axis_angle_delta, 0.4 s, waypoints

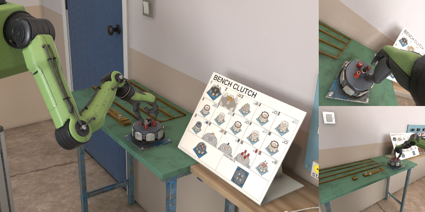R 436 -330 105, 18 -10 -98, 86 -46 21, 24, tips 17 19 124, 15 75 125, 6 43 74, -10 40 66. Base. Camera -763 -1397 844, 70 59 -40, 65 -76 1

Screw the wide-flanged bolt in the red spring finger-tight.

position: -0.7 -0.5 0.1; rotation: 0.04 0.04 -1.00 0.7; gripper: 2.5; thumb: -0.1 0.0 0.0; index: 0.0 0.0 0.0; middle: 0.0 0.0 0.0; ring: 0.0 0.0 0.0
base: 0.0 0.0 0.0
